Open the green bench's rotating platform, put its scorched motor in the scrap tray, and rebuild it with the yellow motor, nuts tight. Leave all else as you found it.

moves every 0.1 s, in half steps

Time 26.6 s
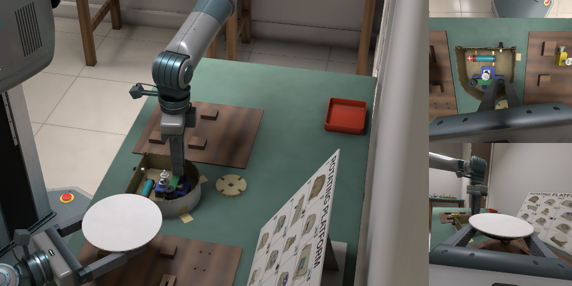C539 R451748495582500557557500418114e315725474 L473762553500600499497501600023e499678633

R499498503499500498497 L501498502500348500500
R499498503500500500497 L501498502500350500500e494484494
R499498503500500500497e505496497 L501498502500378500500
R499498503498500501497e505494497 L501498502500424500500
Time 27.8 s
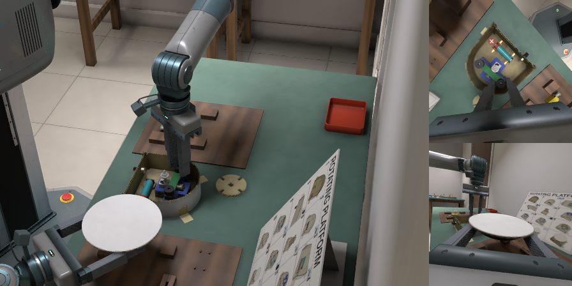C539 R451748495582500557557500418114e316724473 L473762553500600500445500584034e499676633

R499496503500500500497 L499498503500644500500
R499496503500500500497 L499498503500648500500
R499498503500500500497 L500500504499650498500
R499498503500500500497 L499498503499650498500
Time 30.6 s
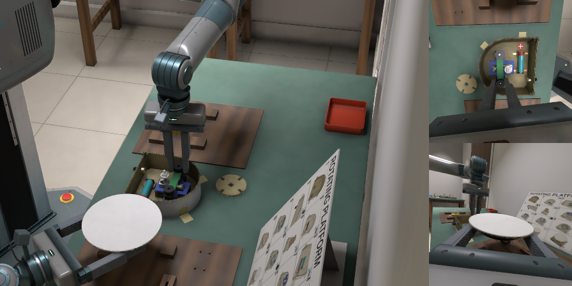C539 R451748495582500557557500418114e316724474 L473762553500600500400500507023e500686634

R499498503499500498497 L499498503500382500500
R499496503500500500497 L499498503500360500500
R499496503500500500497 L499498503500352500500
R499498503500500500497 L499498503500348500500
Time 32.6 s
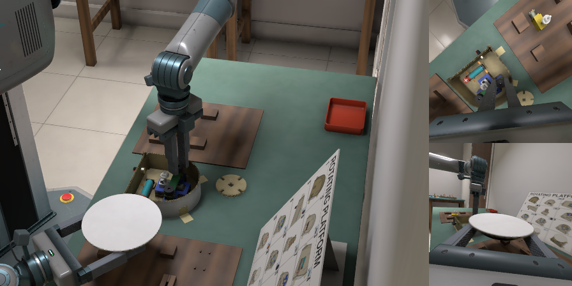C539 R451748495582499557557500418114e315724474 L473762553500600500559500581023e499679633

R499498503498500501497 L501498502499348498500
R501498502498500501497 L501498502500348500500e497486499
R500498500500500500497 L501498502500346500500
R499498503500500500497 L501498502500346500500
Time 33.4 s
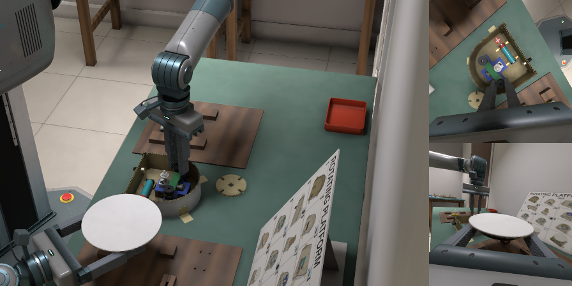C539 R451748495582500557557500418114e315724473 L473762553500600500424500565023e498676632

R499498503500500500497
R499498503500500500497
R499498503500500500497
R499498503500500500497 L501498502499508498511
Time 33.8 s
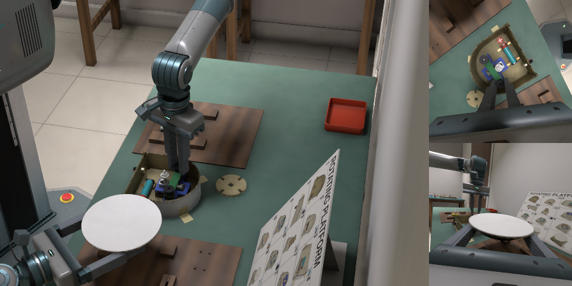C539 R451748495582500557557500418114e315724473 L473762553500600500422500562023e498675632

R499496503499500498497 L501498502499546498500
R499496503499500498497 L499498503500592500500
R500496504500500500497 L499498503500628500500
R500498504500500500497 L499498503500644500500
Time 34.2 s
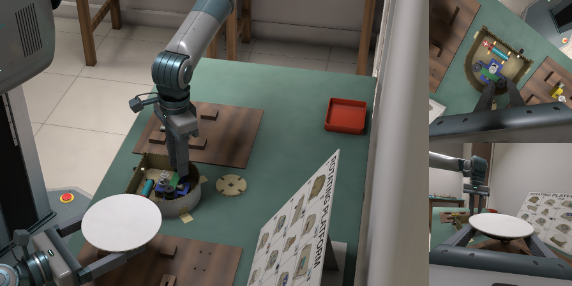C539 R451748495582500557557500418114e315725473 L473762553500600500460500592034e499677632

R502498504500500500497 L500498504499648498500e502512499
R501498502500500500497 L499498503499650498500
R499498503500500500497 L499498503500650500500
R499498503500500500497 L499498503500650500500
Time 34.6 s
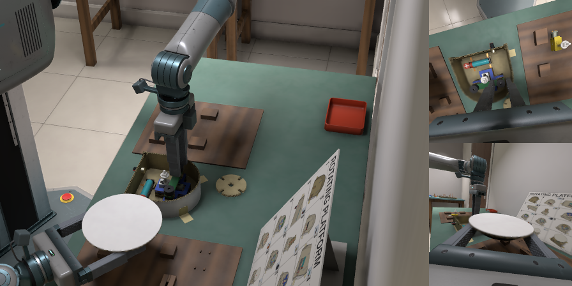C539 R451748495582500557557500418114e316724474 L473762553500600500542500591034e499678633

R499498503500500500497 L499500503500650500500
R499496503498500501497 L499498503500650500500e501508502
R499496503498500501497 L499498503500650500500
R499496503500500500497 L499498503499650498500
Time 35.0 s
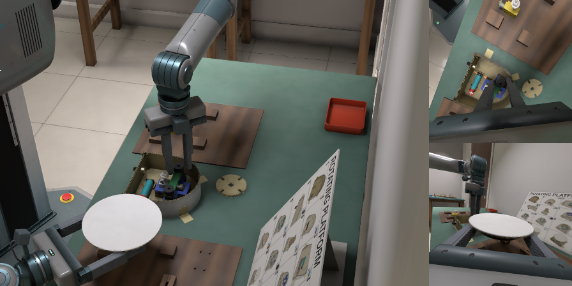C539 R451748495582500557557500418114e315724473 L473762553500600500595500530034e499680633

R499498503500500500497 L499498503500650500500
R499498503500500500497 L499498503500650500500
R499498503500500500497 L501498502500650500500e500510496
R499498503500500500497 L499498503500650500500
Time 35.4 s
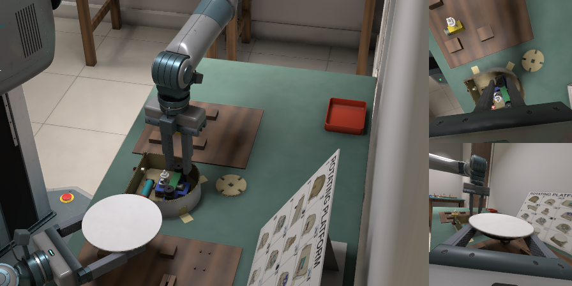C539 R451748495582500557557500418114e315725473 L473762553500600500586500449034e500682633

R499498503500500500497 L499498503500650500500
R499498503500500500497 L499500503500652500500
R499498503500500500497 L499500503500652500500
R499496503499500498497 L499498503500650500500e500504500
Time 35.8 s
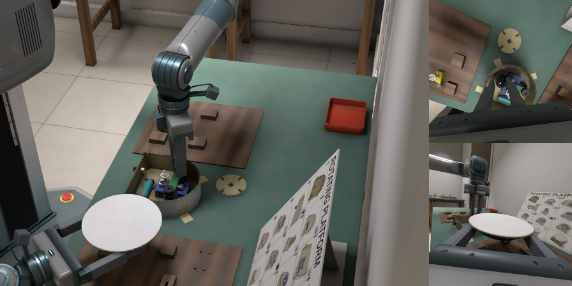C539 R451748495582500557557500418114e315724474 L473762553500600500519500402034e500684633

R499496503499500498497 L499498503499650498500
R499496503500500500497 L499496503499650498500
R499498503500500500497 L499498503499650498500
R501498502500500500497 L501498502500650500500
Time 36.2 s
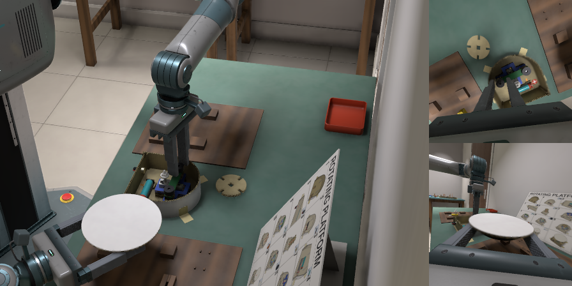C539 R451748495582500557557500418114e315725473 L473762553500600499440500420034e500684634

R501498502500500500497 L501498502502650499500
R499498503500500500497 L501498502502650499500e499504498
R499498503500500500497e506496499 L499500503500650500466
R499498503498500501497 L499498503500622500500
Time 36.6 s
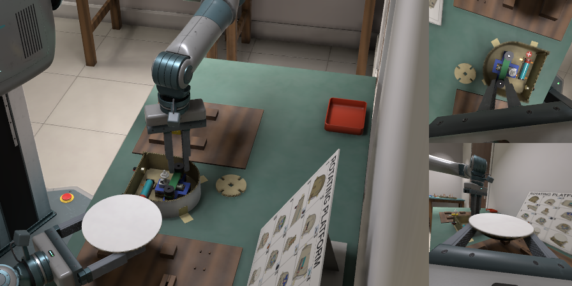C539 R451748495582500557557500418114e315725473 L473762553500600500400500491023e500685634

R499496503500500500497 L499498503499580498500
R500498504500500500497 L499498503500508500500
R500498504500500500497 L499498503500438500500
R499496503500500500497 L499498503500386500500
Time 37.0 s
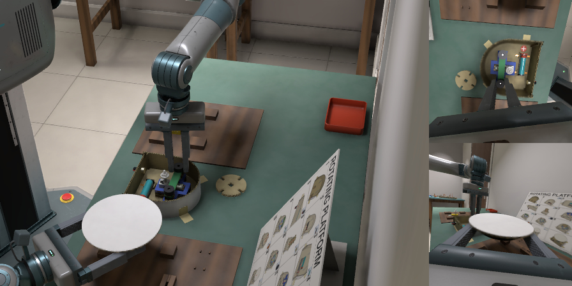C539 R451748495582500557557500418114e316724473 L473762553500600500400500493022e500685633

R499496503500500500497 L499498503500360500500
R499498503500500500497 L499498503500352500500
R499498503500500500497 L499498503498350501500e499494498
R499498503498500501497 L499498503498348501500
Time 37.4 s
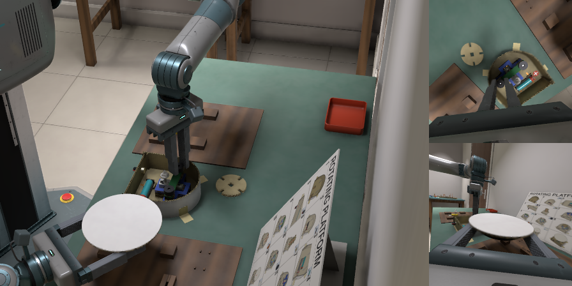C539 R451748495582500557557500418114e316724473 L473762553500600500437500423022e500685633

R499498503498500501497 L499498503498348501500
R499498503500500500497 L499498503498348501500
R499498503500500500497 L499498503498348501500
R499496503499500498497 L498498501498348501500e498494496
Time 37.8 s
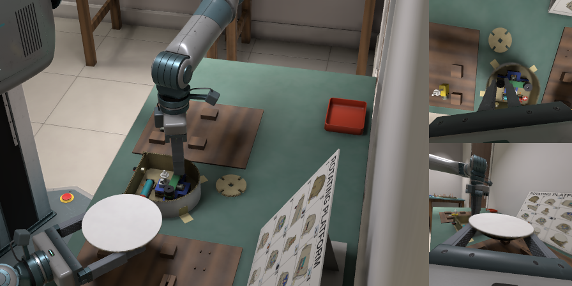C539 R451748495582500557557500418114e316724473 L473762553500600500516500401022e500683633

R499496503499500498497 L498498501498348501500
R499496503500500500497 L498498501498348501500
R499498503500500500497 L498498501498348501500
R499498503500500500497 L498498501498348501500e498492496
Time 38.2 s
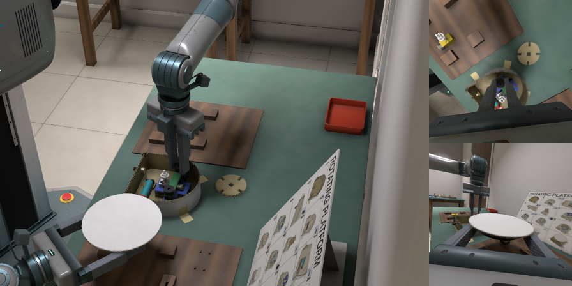C539 R451748495582500557557500418114e315724473 L473762553500600500585500447022e500682633

R499498503500500500497 L498498501497348499500
R499498503500500500497 L500498500497348499500
R501498502500500500497 L500498500497348499500
R501498502500500500497 L500498500499348498500
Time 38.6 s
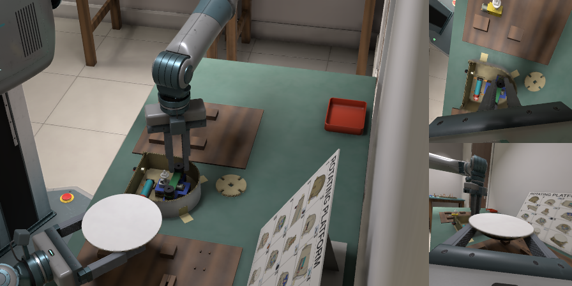C539 R451748495582500557557500418114e315724473 L473762553500600500596500529022e499681633

R499498503500500500497 L500498500499348498500e497492495
R499498503500500500497 L500498500499348498500
R499498503500500500497 L500498500499348498500
R499498503500500500497 L501498502499348498500e496488493
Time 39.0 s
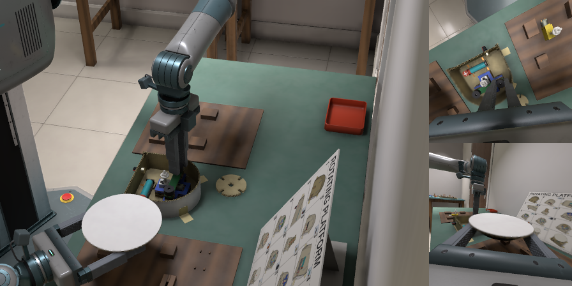C539 R451748495582500557557500418114e316724473 L473762553500600500542500591022e499679633

R499498503500500500497 L501496502500348500500
R499498503500500500497 L501496502500346500500
R501498502500500500497 L501494502500346500500
R501496502500500500497 L501494502500348500500e494480494
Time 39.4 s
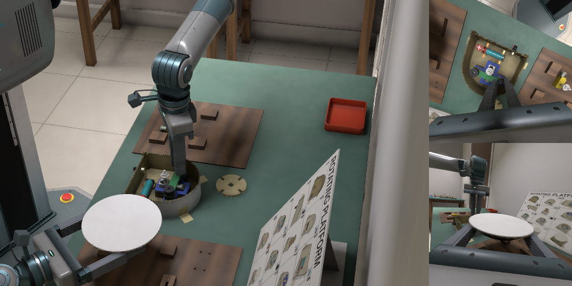C539 R451748495582500557557500418114e316724473 L473762553500600500459500591022e499677633

R499496503498500501497 L501492502500370500500
R499496503498500501497 L501492502500414500500
R499498503499502498497
R499498503499500498497 L501494502500484500500
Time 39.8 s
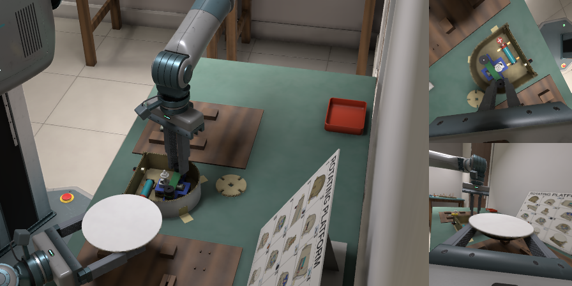C539 R451748495582500557557500418114e315724473 L473762553500600500422500563022e498675633

R499498503500500500497
R499496503500500500497
hold
L501494502500506500511
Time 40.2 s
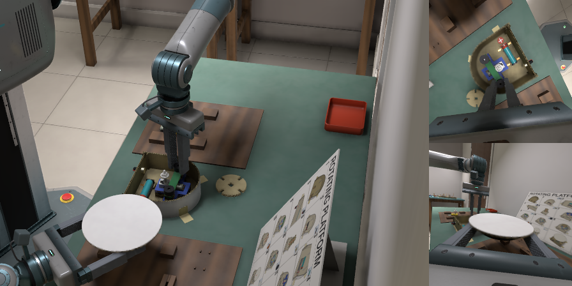C539 R451748495582500557557500418114e315724473 L473762553500600500421500561022e498675632

R499498503500500500497 L501494502500544500500
R499498503500500500497 L501494502500588500500
R499498503500500500497 L498498505500626500500
R499498503500500500497 L500500504499642498500
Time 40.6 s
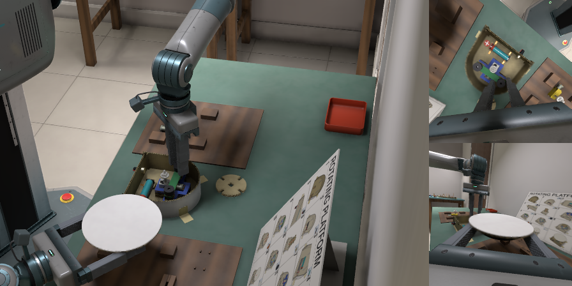C539 R451748495582500557557500418114e315724473 L473761553500600500458500591033e499676633

R499496503500500500497 L500500504499648498500
R499496503500500500497 L499500503499650498500
R499496503500500500497 L498498501500652500500e500512496
R499498503500500500497 L499498503502652499500
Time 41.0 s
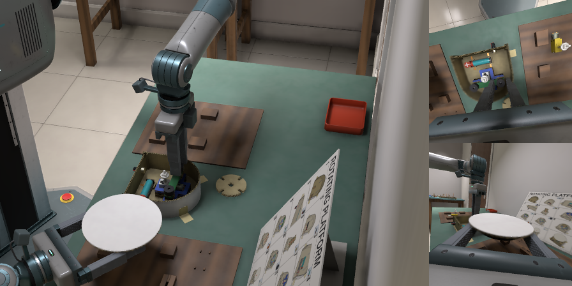C539 R451748495582500557557500418114e315724473 L473761553500600500539500592033e499679633

R499498503500500500497 L499498503500650500500
R499498503500500500497 L499500503500650500500
R500498504500500500497 L499500503500650500500
R500498504498500501497 L499500503499652498500e500512496
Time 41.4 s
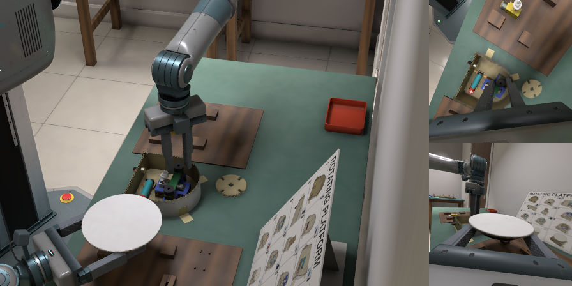C539 R451748495582500557557500418114e315724473 L473761553500600500595500532033e499680633

R499498503498500501497 L499498503499652498500
R499496503499500498497 L499498503500650500500
R499496503499500498497 L499498503500650500500
R499498503500500500497 L499500503500650500500e500506500
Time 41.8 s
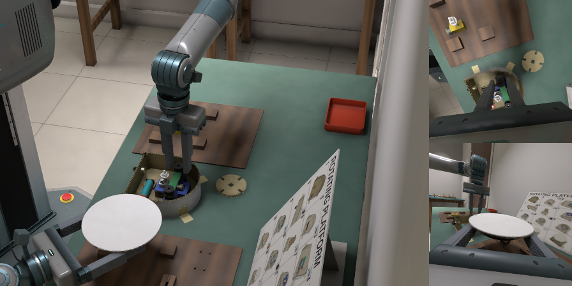C539 R451748495582500557557500418114e315724473 L473761553500600500587500451033e500682633

R499498503500500500497 L499500503500650500500
R499498503500500500497 L499498503500650500500
R499496503500500500497 L499498503500652500500
R499496503500500500497 L499498503500652500500
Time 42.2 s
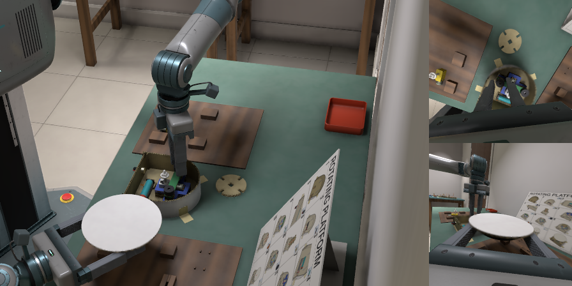C539 R451748495582500557557500418114e315725473 L473761553500600500521500402033e500683634

R499496503500500500497 L499500503500652500500
R499498503500500500497 L499498503499650498500e499508494
R499498503500500500497 L499498503499650498500
R499498503500500500497 L499498503499650498500
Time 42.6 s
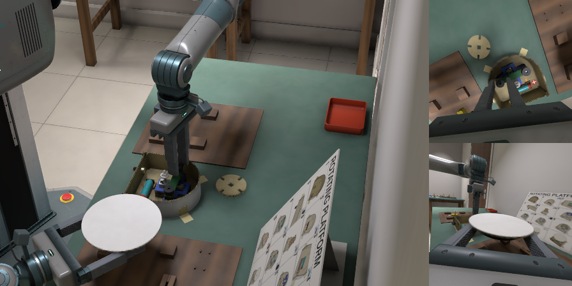C539 R451748495582500557557500418114e315724473 L473761553500600499441500419033e500684634

R500498504500500500497 L499500503500650500500
R501498502500500500497 L501500502502650499500e499502498
R501498502500500500497 L501500502502650499467
R499496503500500500497 L499498503499626498500
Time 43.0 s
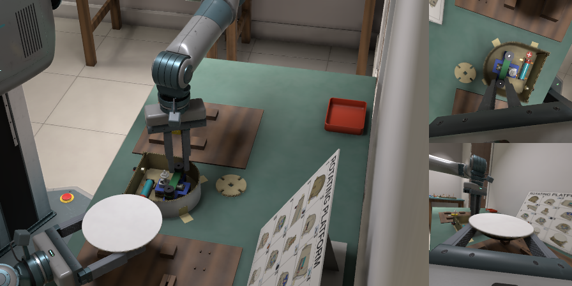C539 R451748495582500557557500418114e315724473 L473762553500600500401500489023e500685634

R499496503500500500497 L499498503499586498500
R499496503497500499497 L499498503500516500500
R499498503497500499497 L499498503500444500500
R499498503500500500497 L499498503500390500500
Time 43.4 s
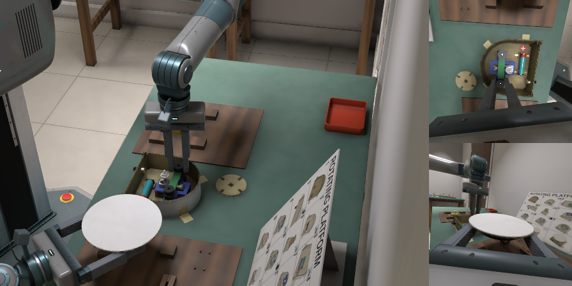C539 R451748495582500557557500418114e315724473 L473762553500600500400500495023e500685634

R499498503500500500497 L499498503500362500500
R499498503500500500497 L499498503500352500500e499492498
R500496504500500500497 L499498503500350500500
R499496503500500500497 L499498503500348500500
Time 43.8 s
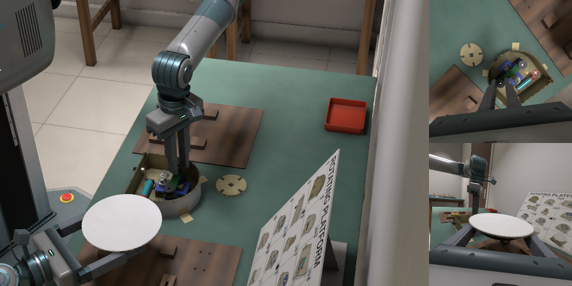C539 R451748495582500557557500418114e315724473 L473762553500600500435500424023e500684634

R499498503500500500497 L499498503500348500500
R499498503500500500497 L499498503500348500500
R499498503500500500497 L499498503498348501500e498492496
R499498503500500500497 L499498503498348501500
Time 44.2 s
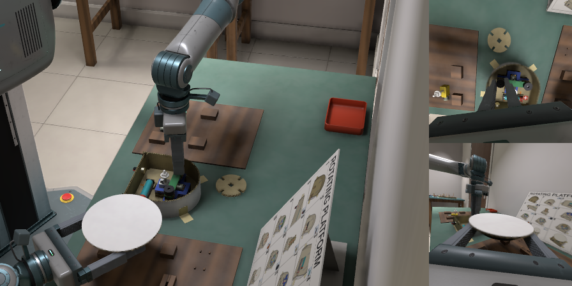C539 R451748495582500557557500418114e315724473 L473762553500600500514500401023e500684633

R499498503500500500497 L498498501498348501500
R499498503500500500497 L498498501498348501500
R499496503500500500497 L498498501498348501500
R499496503500500500497 L498498501498348501500
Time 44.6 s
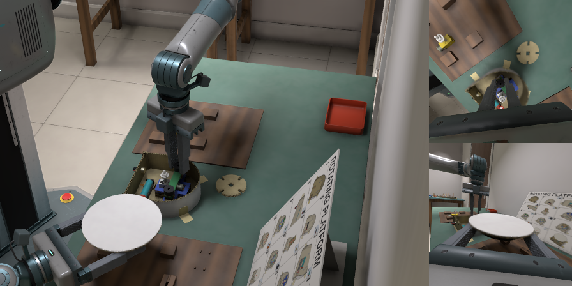C539 R451748495582500557557500418114e315724473 L473762553500600500583500445023e500682633

R499496503500500500497 L498498501498348501500e498492496
R499498503500500500497 L498498501498348501500
R499498503500500500497 L500498500498348501500
R501498502500500500497 L500498500498348501500
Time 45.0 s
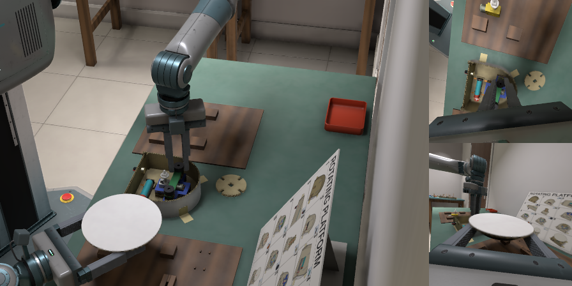C539 R451748495582500557557500418114e315724473 L473762553500600500597500526023e499681633

R501498502499500498497 L500498500498348501500
R501498502499500498497 L500498500498348501500e498492496
R499498503500500500497 L500498500498348501500
R499498503500500500497 L500498500497348499500
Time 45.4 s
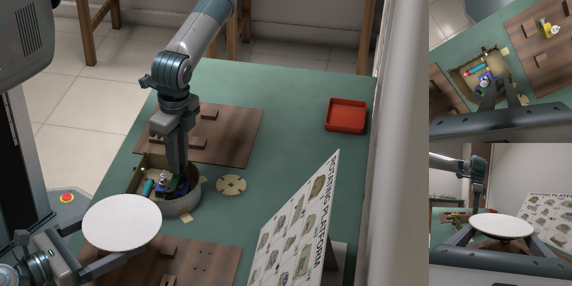C539 R451748495582499557557500418114e315724474 L473762553500600501544499590023e499679633

R499498503498500501497 L501496502497348499500
R499498503498500501497 L501496502497348499500e498486501
R499496503500500500497 L501494502497346499500
R499496503500500500497 L501494502497346499500
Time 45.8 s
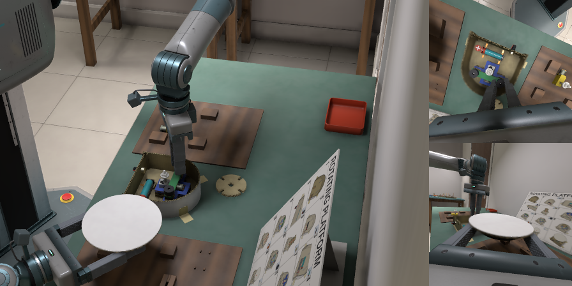C539 R451748495582500557557500418114e315724473 L473762553500600500462500592023e499677632

R499496503500500500497 L501492502497364499500
R499496503500500500497 L501492502497410499500
R499498503500500500497 L501492502497454499500
R499498503500500500497
